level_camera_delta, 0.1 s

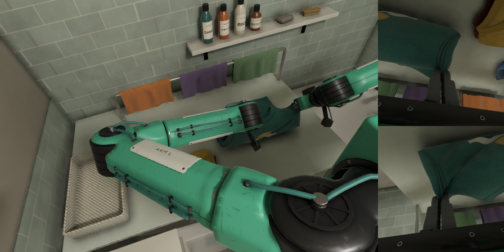R 357 647 638, -16 81 56, -96 1 -29, 4. L 79 642 551, -16 82 54, -96 0 -28, 4. Base. Camera 820, -10 74 67, 99 13 0

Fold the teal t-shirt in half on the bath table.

R508527476496500499498 L508527476495500498501 B500500500
